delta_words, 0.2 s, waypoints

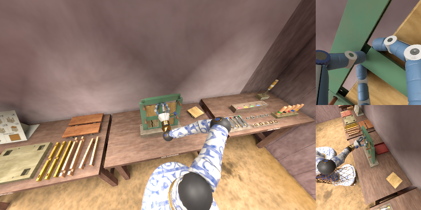R 27 569 620, -17 -32 93, -6 95 32, 27, tips 0 -13 136, 28 0 143, -25 0 143. Base. Head -10 43. Camera 941, 0 68 73, 100 0 0

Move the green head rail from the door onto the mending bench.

R up 8 open 19t500484508i505515503m494513503 B500500500
